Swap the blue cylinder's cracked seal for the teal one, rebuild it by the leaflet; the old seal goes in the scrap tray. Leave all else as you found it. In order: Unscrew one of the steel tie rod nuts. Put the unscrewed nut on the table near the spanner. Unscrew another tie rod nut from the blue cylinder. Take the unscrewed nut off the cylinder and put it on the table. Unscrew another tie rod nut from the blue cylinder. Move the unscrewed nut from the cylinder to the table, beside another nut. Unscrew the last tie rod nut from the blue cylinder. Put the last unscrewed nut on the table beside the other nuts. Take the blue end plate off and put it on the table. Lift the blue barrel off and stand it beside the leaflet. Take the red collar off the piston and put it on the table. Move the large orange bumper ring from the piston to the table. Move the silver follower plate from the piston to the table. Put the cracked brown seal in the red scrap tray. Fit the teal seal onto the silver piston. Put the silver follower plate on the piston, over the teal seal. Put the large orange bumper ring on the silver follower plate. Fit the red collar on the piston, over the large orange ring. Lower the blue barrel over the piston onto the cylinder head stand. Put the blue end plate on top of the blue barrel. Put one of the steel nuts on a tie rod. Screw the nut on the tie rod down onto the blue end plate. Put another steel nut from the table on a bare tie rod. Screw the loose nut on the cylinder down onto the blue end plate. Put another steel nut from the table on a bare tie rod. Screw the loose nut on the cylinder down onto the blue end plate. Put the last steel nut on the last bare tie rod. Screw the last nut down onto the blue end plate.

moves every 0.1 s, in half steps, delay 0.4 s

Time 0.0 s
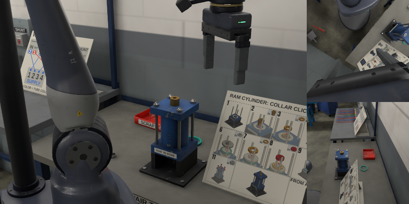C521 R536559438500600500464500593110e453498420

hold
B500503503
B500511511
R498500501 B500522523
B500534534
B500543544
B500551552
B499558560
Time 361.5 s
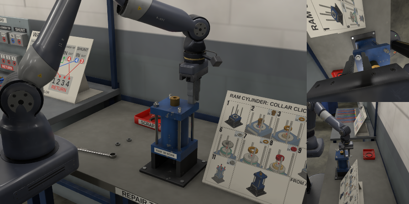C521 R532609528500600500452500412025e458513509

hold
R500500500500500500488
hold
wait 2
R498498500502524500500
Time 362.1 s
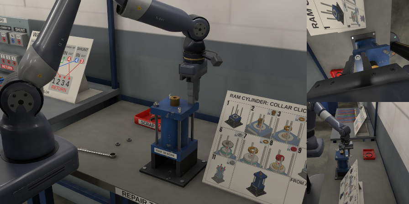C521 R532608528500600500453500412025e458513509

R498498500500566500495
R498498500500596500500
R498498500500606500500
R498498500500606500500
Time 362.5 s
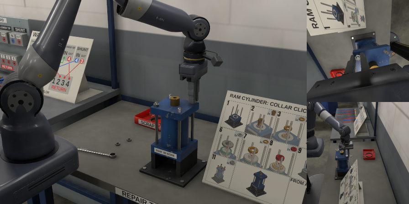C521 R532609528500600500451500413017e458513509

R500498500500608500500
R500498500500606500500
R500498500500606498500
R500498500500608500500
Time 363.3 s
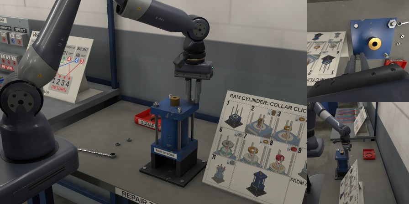C521 R532609528500600500410500544017e458513509

R500498500500606500500
R500498500500608500500
R500498500500606500500
R500498500500608498500
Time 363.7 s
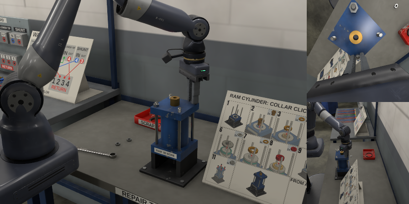C521 R532609528500600500469500595017e458513509

R500498498500606498500
R500498498500608500500
R500498498500608500500
R500498498500606498500
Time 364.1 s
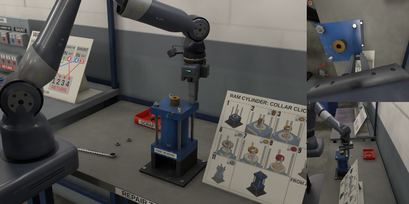C521 R532609528499600500547501588017e458513509

R500498498500608498500
R500498498500606500500
R500498498500608500500
R500498498500608500500
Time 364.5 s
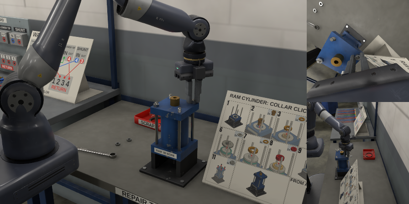C521 R532609528500600500596500527017e458513509

R500498498500608500500
R500498498500582500510
R498498498500540500508
hold
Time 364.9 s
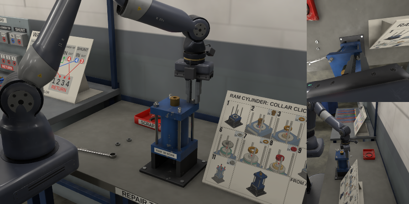C521 R532609528500600500586500449017e458513509

R498500500
R500500500500474498500
R498500500500432498500
R498498500500404500500
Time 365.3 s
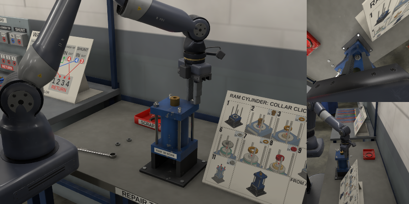C521 R532609528500600500552500415027e458513509

R498498500500394500500
R500500498500392500500
R498500498500392500500
R498500500500394500500
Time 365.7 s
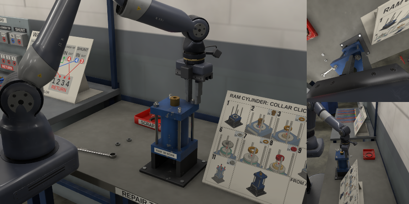C521 R532609528500600500577500436025e458513509

R498498500500396500500
R500498500500392500500
R500498498500392500500
R498500498500392500500
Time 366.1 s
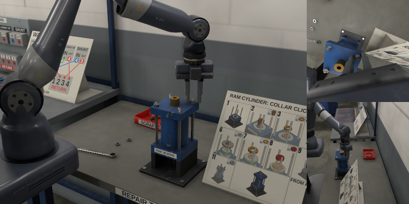C521 R532609528500600500599500512025e458513509

R498500498500394500500
R500498500500394498500
R500498500500392498500
R498500500500392500500
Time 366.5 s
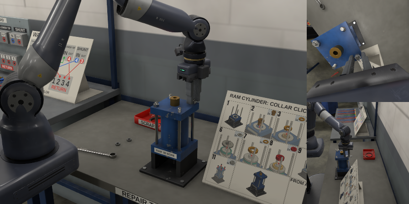C521 R532609528500600500560500580025e458513509

R498500500500394500500
R498498498500394500500
R498498498500392500500
R500498500500394500500
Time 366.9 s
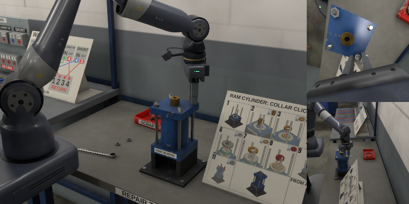C521 R532609528500600500474500597025e458513509

R500500500500394500500
R498500500500394500500
R498500498500394498500
R498498498500394498500
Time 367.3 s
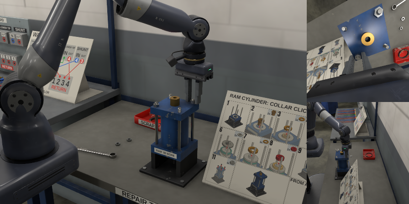C521 R532609528500600500418500557025e458513509

R500498498500394500500
R500498500500392500500
R500500500500392498500
R498500500500416498500
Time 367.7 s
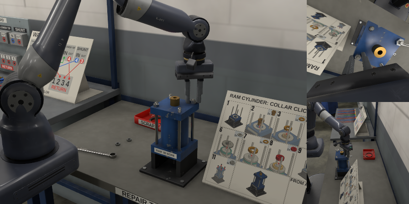C521 R532609528500600500402500481025e458513509

R498498500500458500500
hold
hold
hold
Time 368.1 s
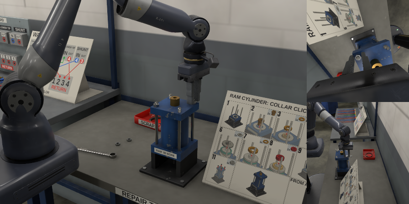C521 R532609528500600500445500417025e458513509

hold
R498500498500500500488
hold
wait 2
R500498500500524500500
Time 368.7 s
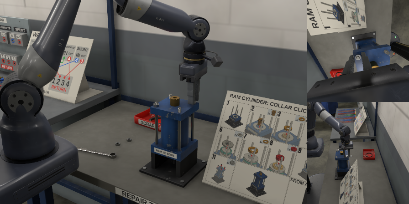C521 R532609528500600500453500412024e458513509

R500498500500568500495
R500498500500598500500
R500498500500606500500
R500498500500608500500
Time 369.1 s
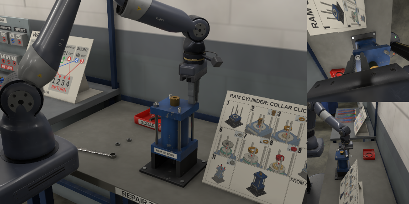C521 R532609528500600500451500413017e458513509

R500498500500606500500
R500498500500606500500
R500498500500608500500
R500498500500608500500
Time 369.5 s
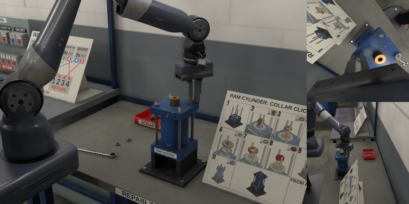C521 R532609528500600500406500466017e458513509

R500498500500608500500
R500498500500608500500
R500498500500606500500
R500498500500608500500
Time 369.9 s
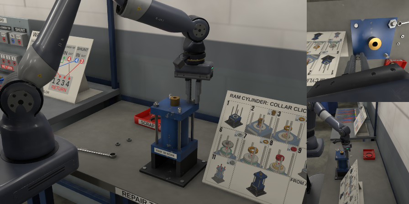C521 R532609528500600500410500544017e458513509

R500498500500606500500
R500498500500606500500
R500498500500608500500
R500498500500606500500
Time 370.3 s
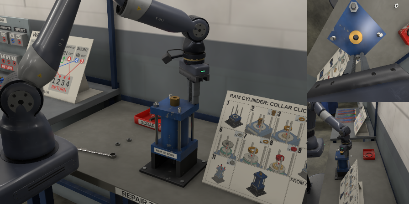C521 R532609528500600500470500595017e458513509

R500498498500606500500
R500498498500606500500
R500498498500606500500
R500498498500608500500
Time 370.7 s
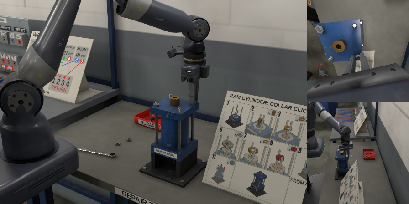C521 R532609528500600500548500588017e458513509

R500498498500608500500
R500498498500606500500
R500498498500606500500
R500498498500608500500
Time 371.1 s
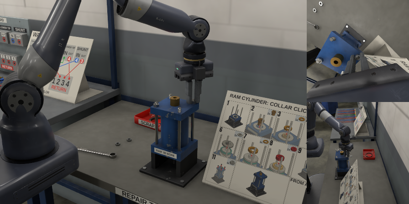C521 R532609528500600500596500527017e458513509

R500498498500606500500
R500498498500582500510
R500498498500542500508
hold
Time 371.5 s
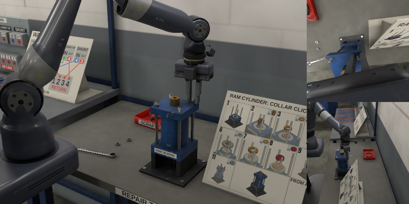C521 R532609528500600500586501449017e458513509

R498500500
R498500500498474500500
R498500500498432500500
R498500500500402500500
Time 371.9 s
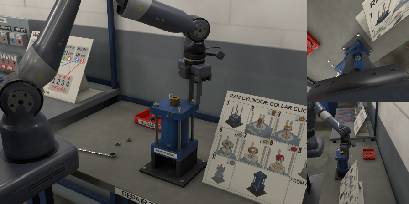C521 R532609528500600500552500415025e458513509

R498500500502394500500
R498498498500392500500
R498498498500392500500
R498498500500394500500
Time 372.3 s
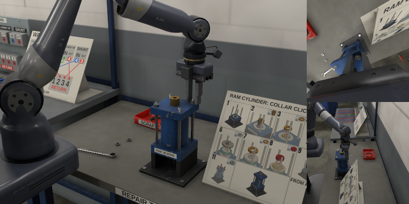C521 R532609528500600500577500436025e458513509

R500500500500394500500
R500500500500392500500
R498498500500394500500
R498498498500392500500
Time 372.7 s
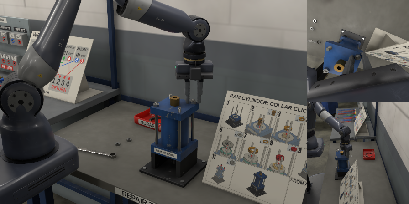C521 R532609528500600500599500512025e458513509

R498498498500394500500
R500500498500394500500
R500500500500392500500
R498500500500394500500
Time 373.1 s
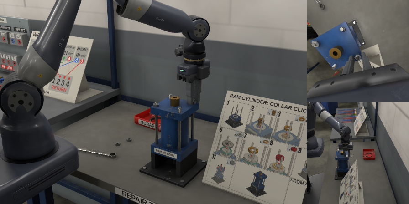C521 R532609528500600500560500580025e458513509

R498498500500394500500
R498498500500394500500
R500498500500394500500
R498500498500394500500
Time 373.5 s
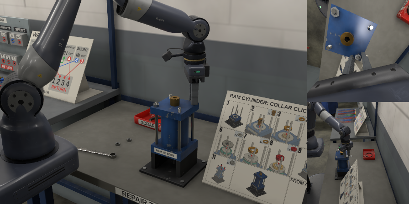C521 R532609528500600500484500599025e458513509

R498500498500392500500
R498498498500394500500
R500498500500394500500
R500498500500392500500
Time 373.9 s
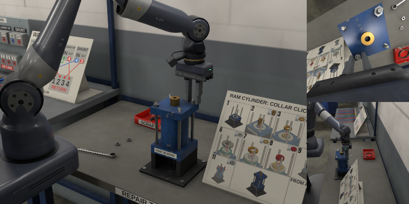C521 R532609528500600500418500557025e458513509

R498500500500392500500
R498500498500392498500
R500500498500394498500
R500498500500418500500
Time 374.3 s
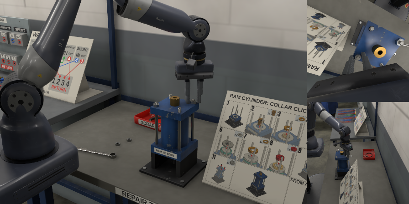C521 R532609528500600500402500481025e458513509

R498498500500460500500
hold
hold
hold
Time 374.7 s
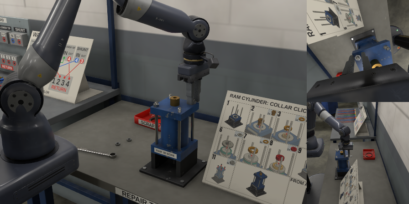C521 R532609528500600500445500417025e458513509

hold
R500498500500500500484
hold
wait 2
R498500500500524500500
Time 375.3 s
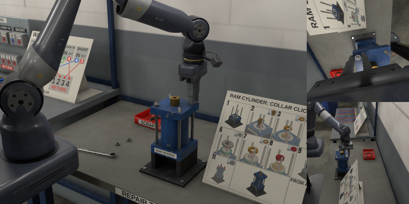C521 R532609528500600500453500412025e458513509

R498500500500566500500
R498500500500596500500
R498500500500604500500
R500500500500604500500
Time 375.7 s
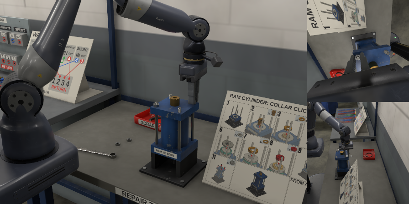C521 R532609528500600500453500412016e458513509

R500500500500604500500
R500500500500604500500
R500500500500604500500
R500500500500604500500
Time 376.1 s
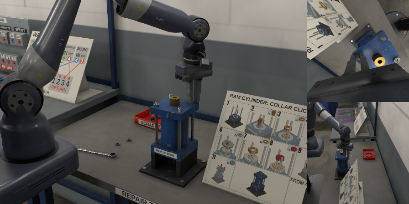C521 R532609528500600500411500455016e458513509

R500500500500604500500
R500500500500606500500
R500500500500606500500
R500500500500604500500
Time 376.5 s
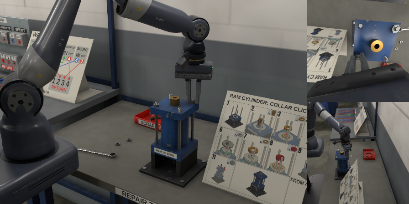C521 R532609528500600500405500532016e458513509

R500500500500604498500
R500500500500604498500
R500500500500604500500
R500500500500606500500
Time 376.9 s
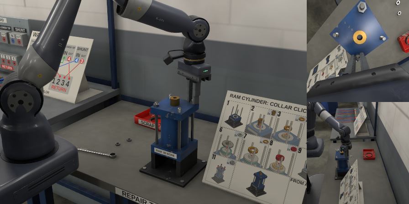C521 R532609528500600500456500590016e458513509

R500500498500604500500
R500500498500604500500
R500500498500606498500
R500500498500596498500
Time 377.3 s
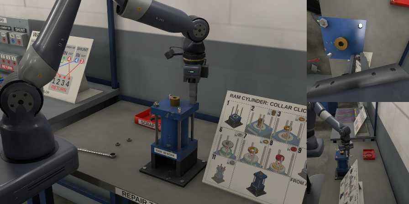C521 R532609528500600500533500594016e458513509

R500500498500576500500
R500500498500560500500
R500500498500558500500
R500500500500546498500
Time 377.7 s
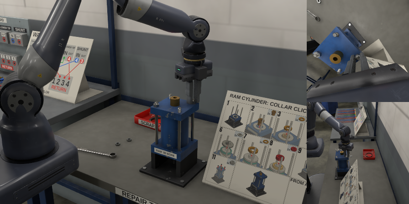C521 R532609528500600500590500544016e458513509

R500500500500524498500
hold
hold
hold
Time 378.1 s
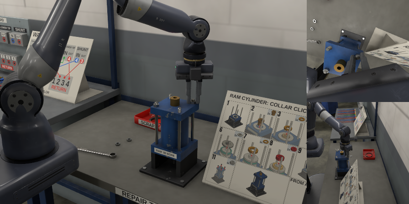C521 R532609528500600500600500497018e458513509

hold
R500500500500502500510
R500500500500502500508
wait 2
R498488500
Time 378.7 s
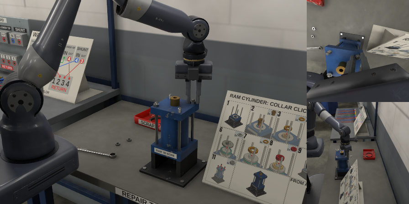C521 R532609528500600500599500486018e458513509

R498468500
R498456500500498500500
R498456500500494500500
R492466505500484500503
